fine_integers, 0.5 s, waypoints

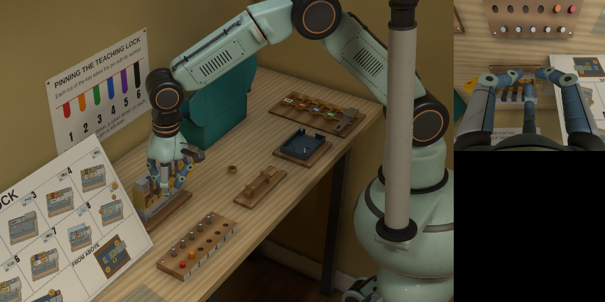R 384 414 142, 1 1 -100, 48 88 1, 25, tips 0 -20 147, 18 10 146, -18 10 147. Base. Camera -445 1345 1101, 48 -67 -57, -81 -58 0
38367,41365,14185,7774,30401,218,2462,0,-2026,14657,1782,998,14623,-1760,1001,14656,0,0,0

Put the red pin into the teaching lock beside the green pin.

28720,49491,10530,7781,30453,113,2496,0,-2060,14704,1816,1046,14659,-1781,1042,14694,0,-1,0
